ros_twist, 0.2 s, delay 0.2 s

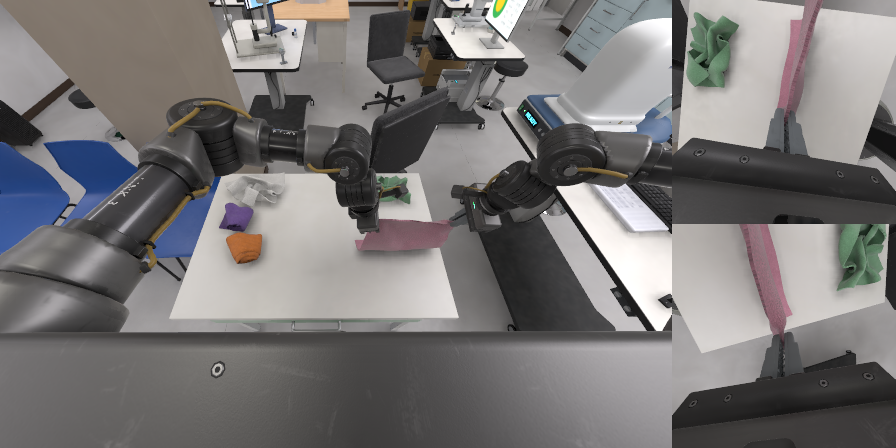R 463 -338 1011, 22 14 -97, 97 0 22, 4. L 463 -108 1010, 22 -31 -93, -97 0 -23, 3. Base. Camera 119 -1 1542, 53 0 -85, 0 -100 0

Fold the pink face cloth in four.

right_twist: {linear: {x: -0.099, y: 0.000, z: -0.053}, angular: {x: 0.00, y: 0.13, z: 0.00}}
right_gripper: {position: 0.000}
left_twist: {linear: {x: -0.103, y: 0.001, z: -0.053}, angular: {x: 0.00, y: 0.13, z: 0.01}}
left_gripper: {position: 0.000}
cmd_vel: {linear: {x: 0.000, y: 0.000}, angular: {z: 0.00}}
